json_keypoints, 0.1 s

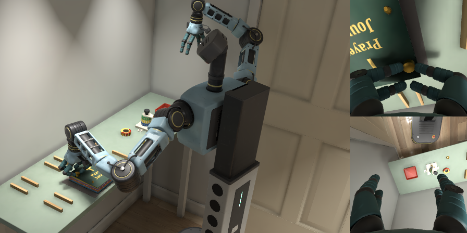R 405 -268 416, 0 0 -100, 0 100 0, 112, tips 19 -66 131, 19 66 131, -19 66 131, -19 -66 131. L 354 475 31, 9 -1 -100, 9 100 0, 16, tips 19 16 108, 19 -16 108, -19 -11 106, -19 11 105. Base. Camera -855 1266 1104, 58 -66 -48, -72 -69 8
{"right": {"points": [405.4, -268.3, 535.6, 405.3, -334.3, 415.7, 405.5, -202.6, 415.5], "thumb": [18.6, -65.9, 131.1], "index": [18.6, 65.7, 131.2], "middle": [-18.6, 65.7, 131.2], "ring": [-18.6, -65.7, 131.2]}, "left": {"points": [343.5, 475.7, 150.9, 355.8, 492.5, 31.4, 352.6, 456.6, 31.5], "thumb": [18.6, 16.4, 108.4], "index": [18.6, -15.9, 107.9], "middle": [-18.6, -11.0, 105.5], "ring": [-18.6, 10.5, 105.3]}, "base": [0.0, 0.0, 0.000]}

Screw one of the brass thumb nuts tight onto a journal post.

{"right": {"points": [405.8, -268.6, 535.4, 405.6, -334.6, 415.5, 405.7, -202.9, 415.3], "thumb": [18.6, -65.8, 131.2]}, "left": {"points": [341.3, 469.8, 150.1, 356.2, 469.9, 30.5, 341.7, 454.5, 30.6], "thumb": [18.6, 12.5, 106.7], "index": [18.6, -11.2, 105.4], "middle": [-18.6, -11.0, 105.0], "ring": [-18.6, 10.2, 105.1]}, "base": [0.1, 0.0, -0.001]}
